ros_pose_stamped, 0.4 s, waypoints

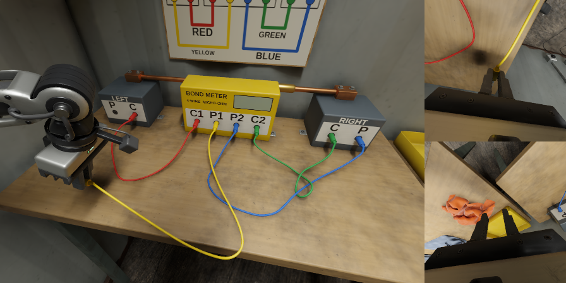R 306 -403 183, 34 -17 -93, 43 90 0, 32. L 278 358 75, -6 33 -94, -99 -15 1, 13. Base. Head 18 41. Camera 120 27 396, 72 24 -65, 31 -95 0
right_pose: {position: {x: 0.3062, y: -0.4027, z: 0.1835}, orientation: {x: 0.217, y: 0.957, z: -0.045, w: 0.186}}
right_gripper: {position: 0.0316}
left_pose: {position: {x: 0.2784, y: 0.3582, z: 0.0746}, orientation: {x: -0.747, y: 0.643, z: 0.132, w: 0.106}}
left_gripper: {position: 0.0126}
base: {forward: 0.0000, left: 0.0000, turn_left: 0.000}
head: {pan: 0.320, tilt: 0.711}

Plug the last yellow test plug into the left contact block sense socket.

left_pose: {position: {x: 0.3311, y: 0.3947, z: 0.0865}, orientation: {x: -0.583, y: 0.793, z: 0.125, w: 0.129}}
left_gripper: {position: 0.0000}
head: {pan: 0.322, tilt: 0.711}
